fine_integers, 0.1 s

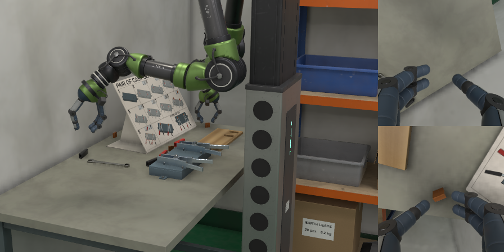R 334 -552 838, 13 -15 -98, 92 38 6, 33, tips 0 -26 146, 12 24 147, -12 25 146. L 411 294 1021, 25 6 -97, 60 77 20, 34, tips 0 26 146, 12 -25 147, -12 -25 147. Base. Camera -620 1828 1549, 39 -88 -28, -92 -40 0
33425,-55185,83758,16467,24454,-847,3279,0,-2559,14562,1152,2396,14653,-1151,2463,14603,41141,29424,102111,9641,27488,2053,3404,0,2622,14581,1151,-2489,14704,-1152,-2495,14651,0,0,0

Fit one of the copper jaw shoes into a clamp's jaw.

33430,-55160,82598,16461,24453,-838,3275,0,-2612,14556,1151,2349,14599,-1151,2450,14607,41122,29416,102118,9636,27482,2042,3415,0,2649,14570,1152,-2459,14698,-1151,-2556,14689,4,4,-1
